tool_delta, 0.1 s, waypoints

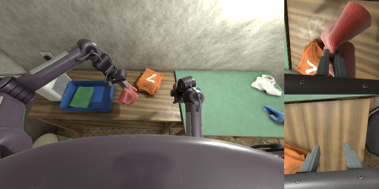R 213 627 327, 0 99 14, 1 14 -99, 44. L -103 539 364, 41 91 -3, -91 41 -1, 8. Base. Head 0 60. Camera 779, 0 87 50, 100 0 0

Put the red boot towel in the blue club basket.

R500500500500500500500 L500500500500499500496 B514555500 E505498
